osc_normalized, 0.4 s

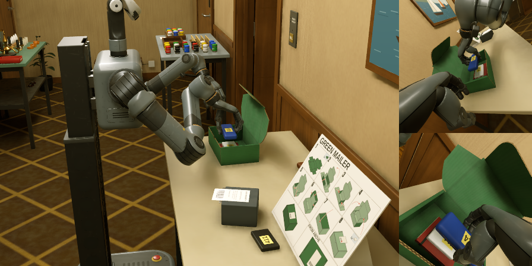R 475 39 902, 5 -21 -98, 100 4 4, 47, tips 16 9 124, 26 72 125, 6 72 125, -15 71 121. L 438 275 935, 8 -11 -99, -50 85 -14, 42, tips 17 -18 123, 26 -76 124, 6 -76 125, -15 -76 121. Base. Camera 115 -1781 1605, 12 93 -36, 99 -14 -2

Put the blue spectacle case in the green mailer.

[0.022, 0.023, -0.306, 0.000, 0.000, 0.000, 0.33, 0.000, 0.000, 0.000, 0.000, 0.000, 0.000, 0.000, 0.000, 0.000, 0.000, 0.000, 0.000, 0.000, 0.000, 0.000, 0.000, 0.000, 0.000, 0.13, 0.000, 0.000, 0.000, 0.000, 0.000, 0.000, 0.000, 0.000, 0.000, 0.000, 0.000, 0.000, 0.000, 0.000, 0.000]
